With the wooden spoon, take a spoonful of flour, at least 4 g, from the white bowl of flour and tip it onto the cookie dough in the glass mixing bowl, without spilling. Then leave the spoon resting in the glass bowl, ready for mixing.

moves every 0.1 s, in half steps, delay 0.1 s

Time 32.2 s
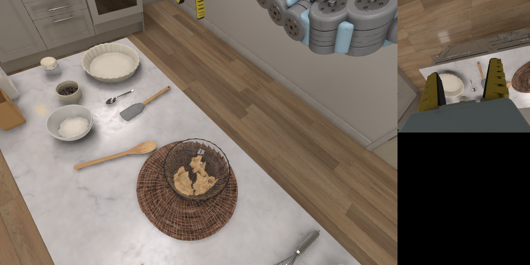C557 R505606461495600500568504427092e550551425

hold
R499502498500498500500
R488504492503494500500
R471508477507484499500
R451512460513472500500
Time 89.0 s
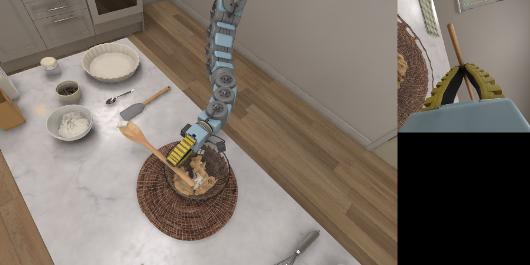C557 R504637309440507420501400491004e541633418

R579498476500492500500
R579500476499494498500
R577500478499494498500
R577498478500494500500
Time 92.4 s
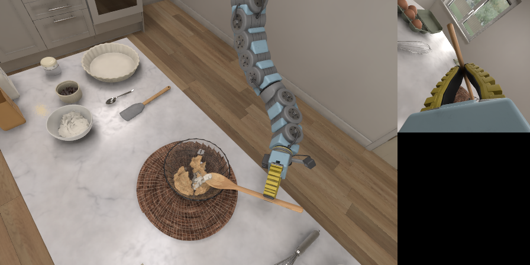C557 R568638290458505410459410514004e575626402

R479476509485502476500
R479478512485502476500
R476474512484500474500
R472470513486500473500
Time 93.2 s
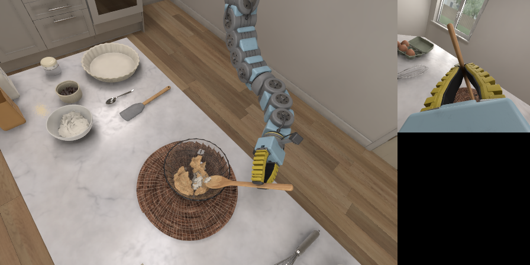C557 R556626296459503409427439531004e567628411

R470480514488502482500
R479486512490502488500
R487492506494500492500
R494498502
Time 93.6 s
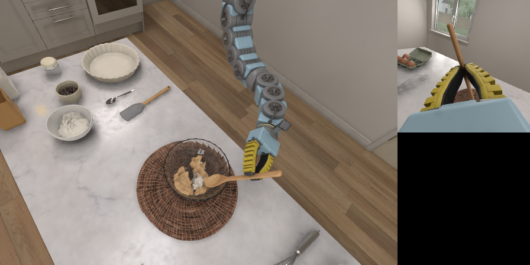C557 R551621299458501409420451536004e564628413

hold
R500502500500500500500
hold
hold
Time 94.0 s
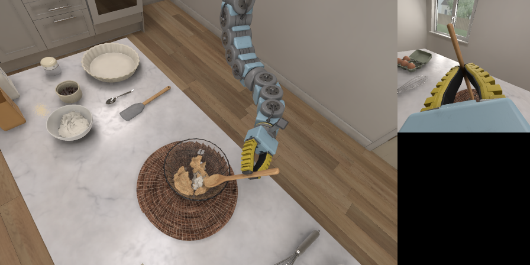C557 R550621299458500409420453537004e564629413

R502500499502500499500
hold
hold
R498500501
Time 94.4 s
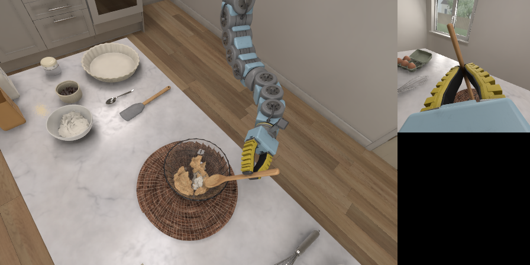C557 R550621299458501409420453536004e564628413

hold
hold
hold
hold
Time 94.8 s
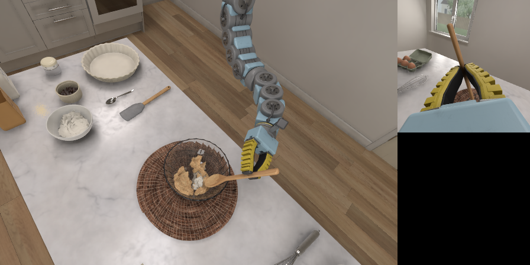C557 R550621299458501409420453536004e564628413

hold
R503502500503498503500
R503508500505496506500
R504514502510494510500
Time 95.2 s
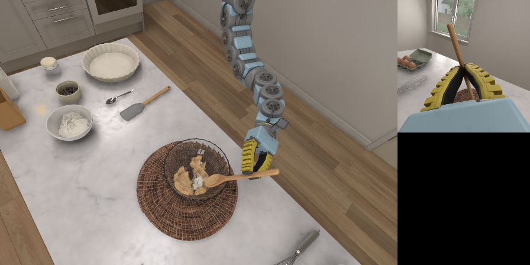C557 R551622299459502409420451535004e564628414

R505522503517490512500
R508530504521488516500
R508534506524486519500
R508534509524486519500
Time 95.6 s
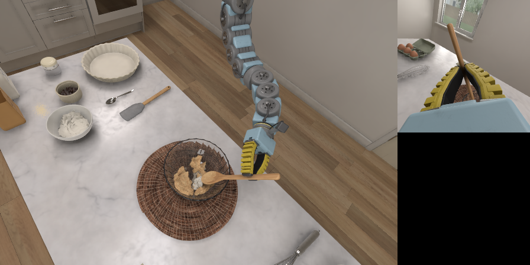C557 R552628300465510407424439521004e564629417

R506536513524486519500
R506542516525486521500
R504546517527486520500
R505546519525486518500
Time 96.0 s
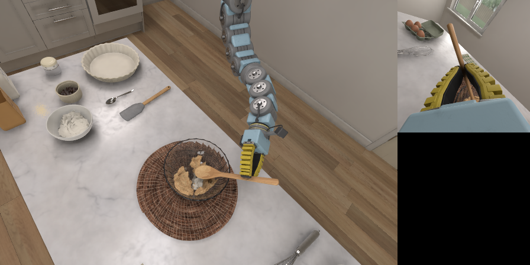C557 R553637304474525407435424498004e562630420

R505544519522488518500
R500538516517490514500
R499532511512494511500
R498528507508496509500
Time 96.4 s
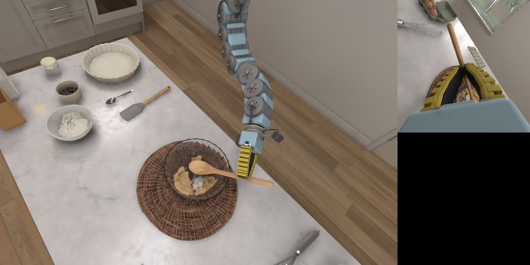C557 R554645307477534409443419484004e558631422

R498524504505498506500
R496520501504500505500
R498516501
R498512501501500502500
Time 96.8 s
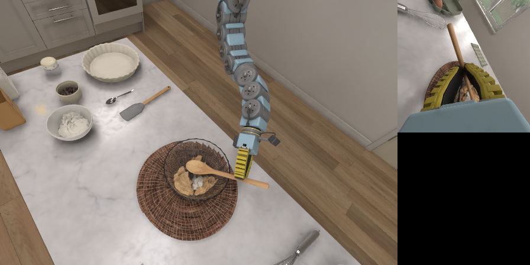C557 R553650308477536410447417481004e557632422

R498508501501500502500
hold
R500502500
hold
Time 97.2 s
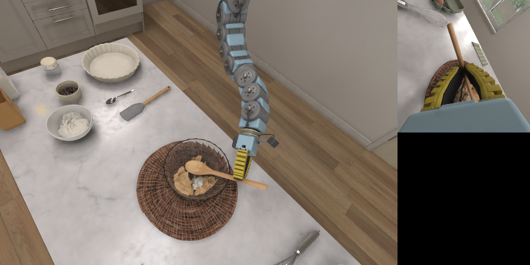C557 R553652308476536410448417480004e557632422

hold
R500500500500500500511
hold
hold
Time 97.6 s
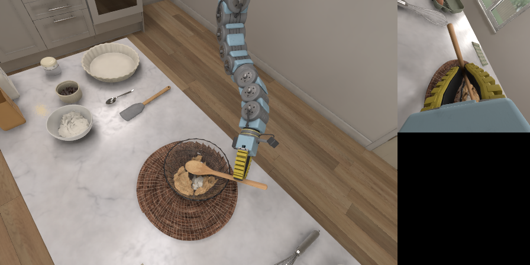C557 R553652308476536410448417480016e557633423

hold
R500500500500500500516
hold
hold
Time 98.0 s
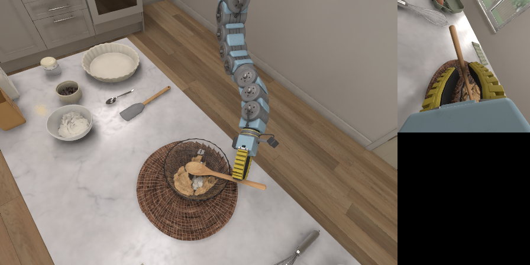C557 R553652308476536410448417480035e557633423

hold
hold
R501498504
R503494513
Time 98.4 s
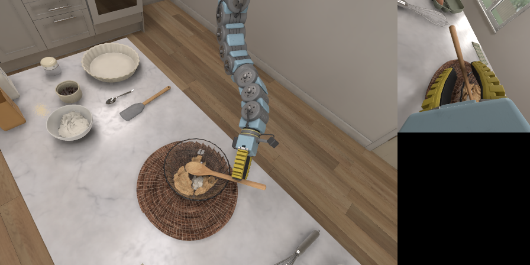C557 R553652309476536410448417480035e557633423

R506488523
R508482532500500500540
R507464540500500500540
R501448546500502500540
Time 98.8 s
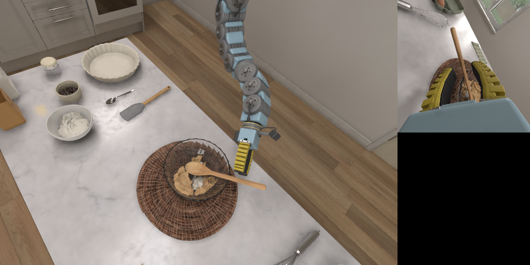C557 R554646317477537410448417480062e557632429

R497430547498502501539e501486536
R497418547
R493422545
R492428535
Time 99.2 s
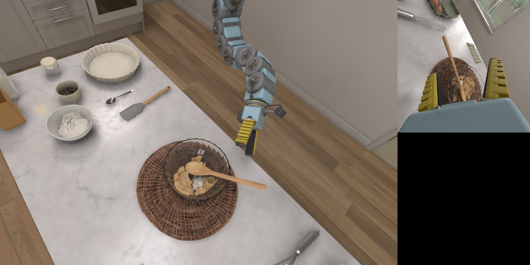C557 R554631326476537410448417480092e555629436

R496448524
R497470515
R498484507
hold
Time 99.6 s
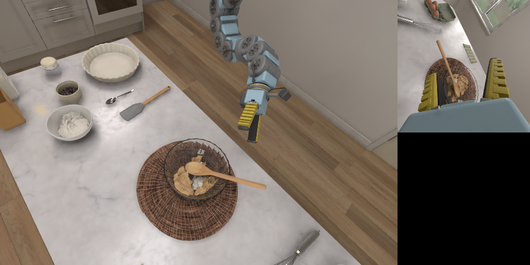C557 R553623330476536410448417481092e554626437

R500500500
hold
hold
hold
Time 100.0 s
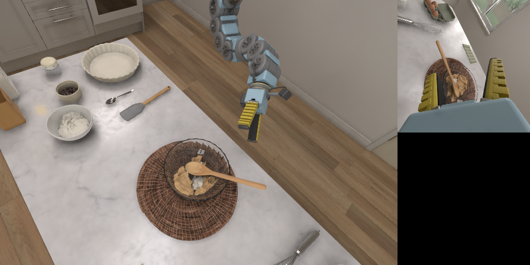C557 R553623330476536410448417481092e554626437

hold
hold
hold
hold
